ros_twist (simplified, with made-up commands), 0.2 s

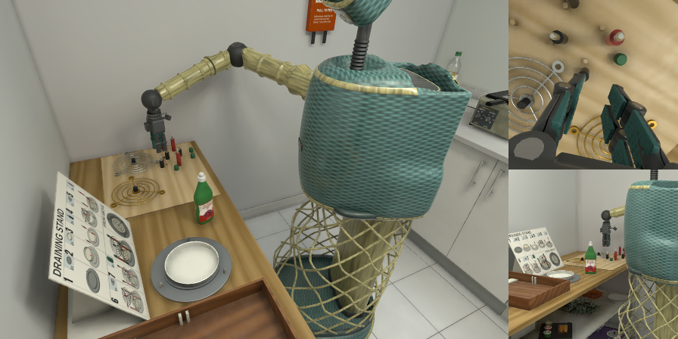R 789 -354 136, 0 0 -100, -53 85 0, 35. Base. Camera 443 948 845, -7 -84 -55, -100 7 2

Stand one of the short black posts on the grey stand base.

twist: {linear: {x: 0.023, y: -0.070, z: -0.003}, angular: {x: 0.00, y: 0.00, z: 0.00}}
gripper: {position: 0.035}
cmd_vel: {linear: {x: 0.000, y: 0.000}, angular: {z: 0.00}}
